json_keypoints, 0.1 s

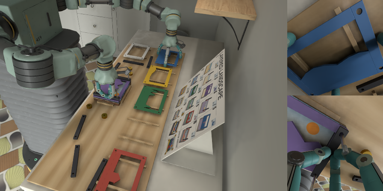R 445 -106 884, 0 0 -100, -1 -100 0, 3, tips 0 -17 145, 6 3 146, -5 3 146. L 627 361 843, 0 0 -100, 0 -100 0, 142, tips 0 82 145, 68 -38 146, -69 -38 146. Base. Camera 770 -735 1499, -19 73 -66, 96 28 3
{"right": {"points": [445.2, -105.7, 1003.8, 445.0, -94.4, 883.8, 444.8, -117.7, 883.9], "thumb": [0.0, -16.9, 145.5], "index": [6.0, 2.8, 145.7], "middle": [-4.5, 2.7, 146.1]}, "left": {"points": [626.9, 360.6, 963.3, 626.3, 279.5, 843.3, 626.7, 441.6, 843.3], "thumb": [0.0, 81.9, 145.1], "index": [68.5, -38.1, 146.1], "middle": [-68.6, -38.1, 146.2]}, "base": [0.0, 0.0, 0.000]}

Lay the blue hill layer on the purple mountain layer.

{"right": {"points": [444.7, -105.3, 997.4, 444.7, -94.3, 877.4, 444.5, -117.0, 877.5], "thumb": [0.0, -7.9, 141.5], "index": [-8.0, -4.2, 136.7], "middle": [9.5, -5.3, 136.1]}, "left": {"points": [626.7, 360.5, 963.4, 626.1, 288.2, 843.4, 626.5, 432.8, 843.3], "thumb": [0.0, 74.6, 147.5], "index": [50.8, -29.8, 150.5], "middle": [-50.9, -29.4, 150.8]}}
